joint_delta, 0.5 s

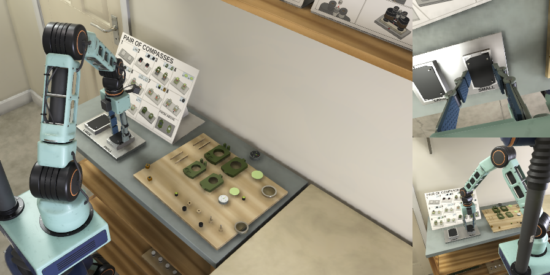R joints -38 29 -1 109 1 43 34, 400 273 60, -1 -1 -100, 4 -100 1, 51. Torso joints 352. Base. Camera -271 -859 1147, 53 54 -65, 72 -69 2

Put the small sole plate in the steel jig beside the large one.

R499507499499500494505492 B500500500
